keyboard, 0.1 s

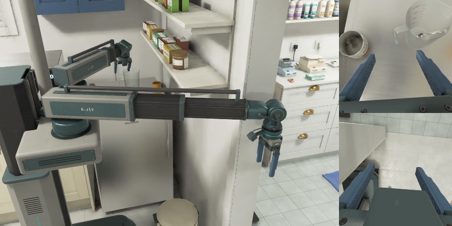R 354 702 883, 0 100 0, 25 0 -97, 80. L -328 658 1862, -23 82 53, 91 -1 41, 80. Camera 1706, -1 47 88, 100 1 0

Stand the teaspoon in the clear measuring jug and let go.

esc
